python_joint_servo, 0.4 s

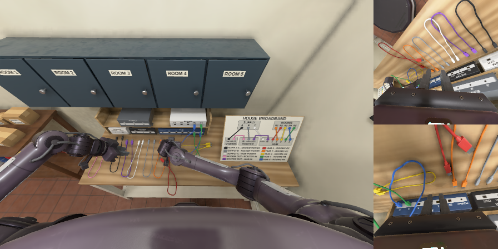R joints 31 3 -74 75 13 -74 67, 513 82 81, 57 -6 -82, 10 99 0, 16. L joints -20 66 9 116 -64 -12 56, 411 316 184, 32 -33 -89, 71 70 0, 24. Torso joints 784. Base. Head 0 52. Camera 130 3 768, 61 0 -79, 0 -100 0
right.servo_j([0.545, 0.059, -1.296, 1.306, 0.225, -1.284, 1.167])
right.gripper.move(0.016)
left.servo_j([-0.352, 1.149, 0.161, 2.022, -1.121, -0.206, 0.971])
left.gripper.move(0.024)
torso.move(0.784)
base.move(0.000, 0.000, 0.000)
head.move(-0.001, 0.907)

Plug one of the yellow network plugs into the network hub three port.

right.servo_j([0.520, 0.030, -1.309, 1.179, 0.226, -1.161, 1.174])
